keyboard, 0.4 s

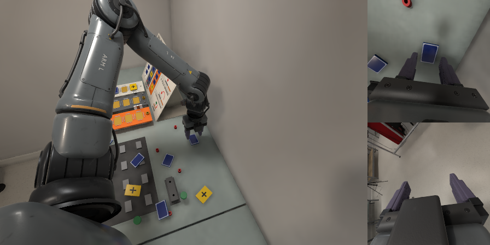R -465 514 -502, -68 59 -44, -13 49 86, 94. L 46 633 433, -1 100 0, 94 1 34, 51. Base. Head 71 52. Camera 1463, 0 78 62, 100 0 0

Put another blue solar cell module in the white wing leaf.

L> f26 s1
